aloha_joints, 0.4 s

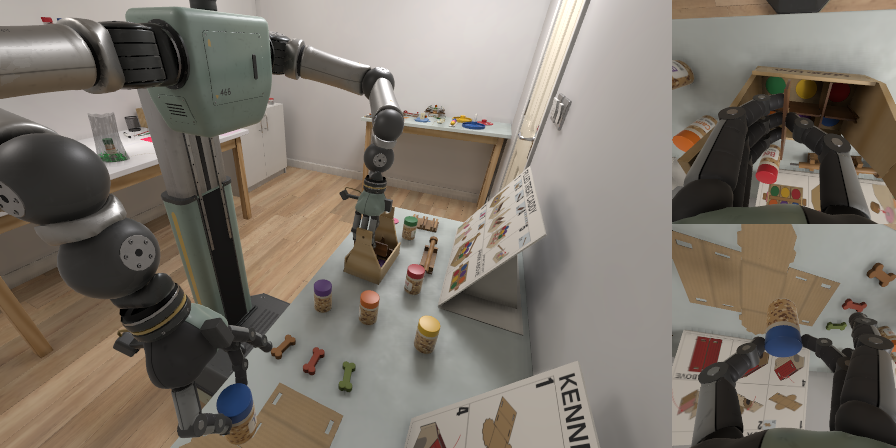R joints 94 83 -107 94 -57 2 -8, 522 -521 171, 32 11 -94, -35 94 0, 38, tips 0 -30 145, 23 79 145, 0 26 146, -23 79 145. L joints 77 18 -97 88 -72 -8 63, 509 19 92, -1 -13 -99, 8 99 -13, 0, tips 0 8 143, 23 -6 146, 0 -6 146, -23 -5 146. Torso joints 822. Base. Camera 732 -660 566, -37 78 -51, 90 44 2
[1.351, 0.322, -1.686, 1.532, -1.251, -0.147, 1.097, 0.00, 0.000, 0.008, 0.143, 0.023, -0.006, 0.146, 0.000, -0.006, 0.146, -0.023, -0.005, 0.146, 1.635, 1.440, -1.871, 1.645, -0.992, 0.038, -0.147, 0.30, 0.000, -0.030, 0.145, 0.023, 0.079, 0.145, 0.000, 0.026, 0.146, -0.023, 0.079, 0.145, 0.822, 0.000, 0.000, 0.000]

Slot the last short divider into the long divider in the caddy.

[1.338, 0.315, -1.693, 1.516, -1.237, -0.155, 1.086, 0.00, 0.000, -0.018, 0.126, 0.023, 0.009, 0.138, 0.000, 0.008, 0.139, -0.023, 0.013, 0.137, 1.635, 1.441, -1.871, 1.645, -0.993, 0.038, -0.147, 0.19, 0.000, -0.023, 0.143, 0.023, 0.079, 0.145, 0.000, 0.015, 0.144, -0.023, 0.079, 0.145, 0.822, 0.000, 0.000, 0.000]
